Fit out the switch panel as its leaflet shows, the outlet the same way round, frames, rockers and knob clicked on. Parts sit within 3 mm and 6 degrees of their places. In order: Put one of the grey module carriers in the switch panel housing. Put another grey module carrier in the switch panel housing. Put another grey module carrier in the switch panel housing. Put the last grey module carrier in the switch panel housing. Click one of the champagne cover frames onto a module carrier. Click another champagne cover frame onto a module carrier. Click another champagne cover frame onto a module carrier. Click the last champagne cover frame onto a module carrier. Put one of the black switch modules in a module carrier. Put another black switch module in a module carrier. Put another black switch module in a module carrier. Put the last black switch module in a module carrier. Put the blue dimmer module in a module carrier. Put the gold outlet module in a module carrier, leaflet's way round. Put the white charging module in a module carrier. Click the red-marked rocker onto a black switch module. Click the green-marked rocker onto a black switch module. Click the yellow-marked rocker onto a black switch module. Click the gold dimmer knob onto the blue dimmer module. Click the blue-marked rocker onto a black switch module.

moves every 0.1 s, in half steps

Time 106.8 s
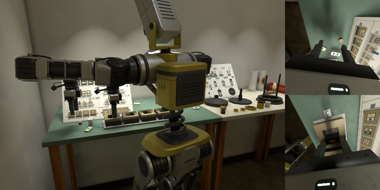C514 R459594489500600500472500596044e517516526 L407585480500600500493500600059e402517409

hold
hold
R500500500500500498510
R500500500500500498508
hold
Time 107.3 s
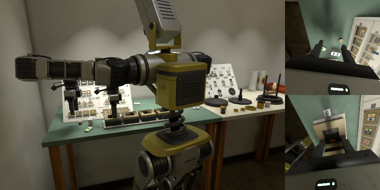C514 R459594489500600500472500596054e516516525 L407585480500600500493500600059e402517409

hold
R500494500
R500484500
R508478507500496500500
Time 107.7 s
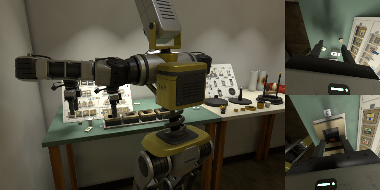C514 R459592489500600500472500596052e517515526 L407585480500600500493500600059e402517409

R523482520500486500500
R541488537500472500500
R564494555500456500500
R579496568500446500500
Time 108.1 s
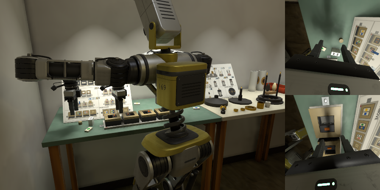C514 R468589497500600500452500588052e526512534 L407585480500600500493500600059e402517409

R587498574500440500500
R591500579500438500500
R590500581500438498500
R588500585500438498507e606492534
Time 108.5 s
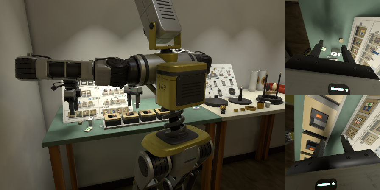C514 R485589512499600500421499562052e548511546 L407585480500600500493500600059e402517409

R584500586500438498500
R582500588500438498500
R580500592500440498500
R575500594500440498500
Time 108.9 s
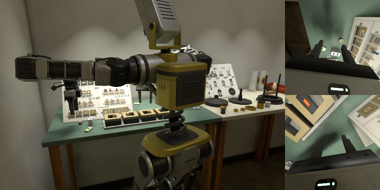C514 R505589534500600500401500514059e572511550 L407585480500600500493500600059e402517409

R571500595500440500500
R569500599500442500500e575502489
R567500601500444498500
R565498603502442498500
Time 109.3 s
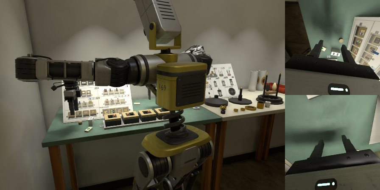C514 R519589553500600500403500475059e589513548 L407585480500600500493500600059e402518409

R565500601500442500500
R561500597500446500500
R554502588502452498500
R541504569502460498500
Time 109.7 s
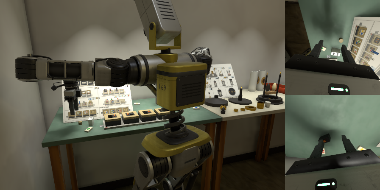C514 R534589578500600500424500435059e596516547 L407585480500600500493500600059e402518409

R527506544500474500500
R514506523500486500500
R505504508
hold
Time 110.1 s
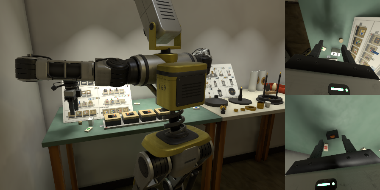C514 R538590584500600500433500426059e597517547 L407585480500600500493500600059e402518409

hold
hold
hold
R500510500
R500520500
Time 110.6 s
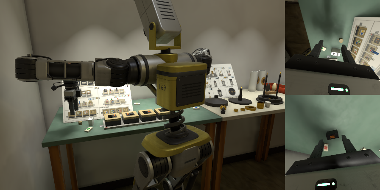C514 R538590584500600500433500426059e597517547 L407585480500600500493500600059e402518409

R500528502500502502500e496502502
R500530502e496504502
R500526500
R500520498
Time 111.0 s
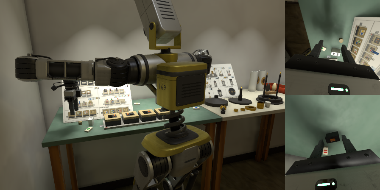C514 R538596584500600500432500426059e596519547 L407585480500600500493500600059e402517409

R498510500
R500504500500500500474
hold
hold
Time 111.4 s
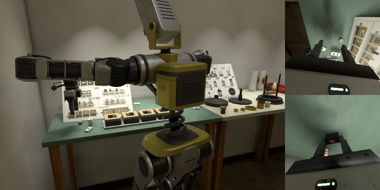C514 R538599584500600500432500426044e595520547 L407585480500600500493500600059e402517409

hold
R500498500
R500486500
R498470500
R494448496
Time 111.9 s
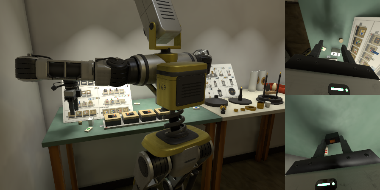C514 R538595584499600500432500426044e596518547 L407585480500600500493500600059e402517409

R489430487
R470434466
R452452444500500498500
R435476427
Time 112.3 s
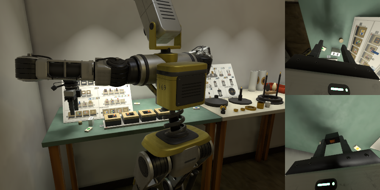C514 R533583579499600500432500426044e596513547 L407585480500600500493500600059e402517409

R424492416e455482511
R420500412500496500500e445486512
R420502412500490502500e437490512
R422502412498484502500e433492509
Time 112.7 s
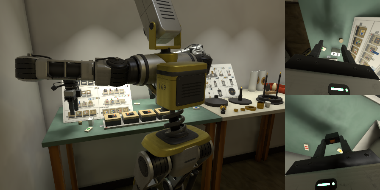C514 R514581558500600501435501424044e584510549 L407585480500600500493500600059e402517409

R422500412498480500500e425492507
R420500412500476500500e418492502
R420500410500470500500
R420500410500466500500
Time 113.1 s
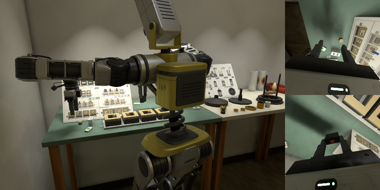C514 R497581538501600501450501413044e566508549 L407585480500600500493500600059e402517409

R420500412498462502500
R422500412498460502500
R422500412500458500500e404502469
R420500412500458500500e403504461
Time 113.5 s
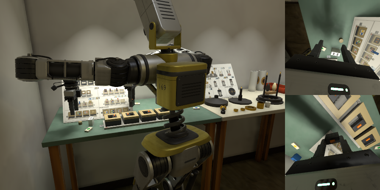C514 R480582518501600500479500402044e544509544 L407585480500600500493500600059e402517409

R420498412500458502500e407504453
R422500412500458502500
R422500414500460502500
R429500423500464500500
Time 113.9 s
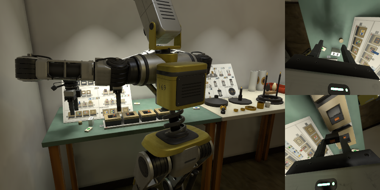C514 R464581501500600500507500400044e524511532 L407585480500600500493500600059e402517409

R442502436500470500500
R461504457500480502500
R480506476500488502500
R491504491
